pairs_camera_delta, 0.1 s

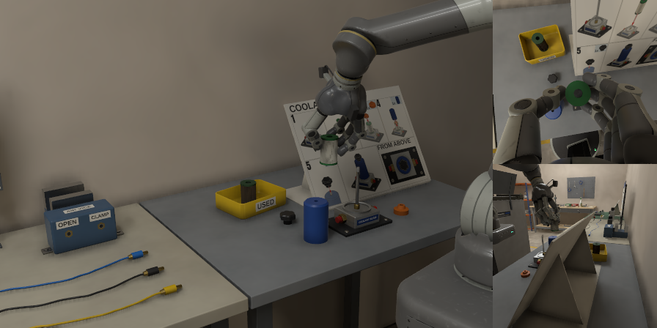R 195 -54 1388, -12 70 70, 94 -15 31, 37, tips 0 -27 175, 30 21 176, 0 33 179, -30 23 176. Camera 607, -3 -95 -31

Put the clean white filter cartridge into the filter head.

position x=+49 y=-7 z=-5 rotation rx=-0.3 ry=+1.3 rz=+0.0 grip=-15 thumb thumb_x=+0 thumb_y=+5 thumb_z=-1 index index_x=+0 index_y=+0 index_z=+0 middle middle_x=+0 middle_y=-11 middle_z=-2 ring ring_x=+0 ring_y=+0 ring_z=+0
